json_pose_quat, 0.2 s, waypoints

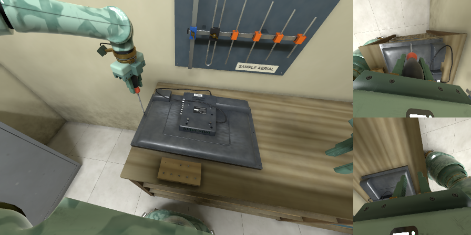R 355 -329 968, -1 1 -100, -100 0 1, 30. L 554 256 923, 3 2 -100, 95 -30 2, 35. Base. Head 11 53. Camera 184 15 1261, 59 12 -80, 20 -98 0
{"right": {"position": [0.355, -0.329, 0.968], "rotation": [0.000, -0.708, 0.707, 0.004], "gripper": 0.030}, "left": {"position": [0.554, 0.256, 0.923], "rotation": [0.001, -0.807, -0.591, -0.018], "gripper": 0.035}, "base": [0.000, 0.000, 0.000], "head": [0.200, 0.921]}

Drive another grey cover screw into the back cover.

{"right": {"position": [0.355, -0.328, 0.968], "rotation": [0.002, -0.709, 0.705, 0.006]}, "left": {"position": [0.554, 0.256, 0.919], "rotation": [0.004, -0.658, -0.753, -0.017], "gripper": 0.000}}
